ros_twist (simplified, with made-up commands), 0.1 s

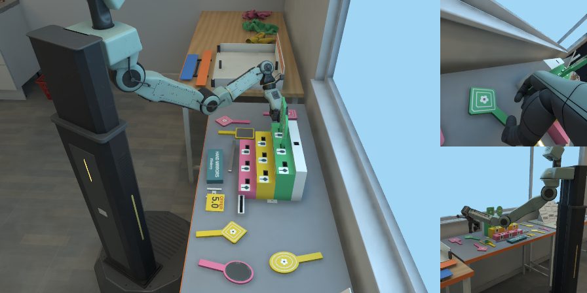R 634 -392 67, -1 -1 -100, -56 -83 2, 21, tips 22 28 129, 23 84 131, 8 52 89, -13 49 79. Base. Camera -670 -868 994, 66 41 -63, 52 -85 -1

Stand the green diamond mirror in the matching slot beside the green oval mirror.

twist: {linear: {x: 0.006, y: -0.002, z: -0.098}, angular: {x: -0.12, y: 0.09, z: -0.45}}
gripper: {position: 0.021}
thumb: {thumb_x: 0.000, thumb_y: 0.000, thumb_z: 0.000}
index: {index_x: 0.000, index_y: 0.000, index_z: 0.000}
middle: {middle_x: 0.000, middle_y: 0.000, middle_z: 0.000}
ring: {ring_x: 0.000, ring_y: 0.000, ring_z: 0.000}
cmd_vel: {linear: {x: 0.000, y: 0.000}, angular: {z: 0.00}}
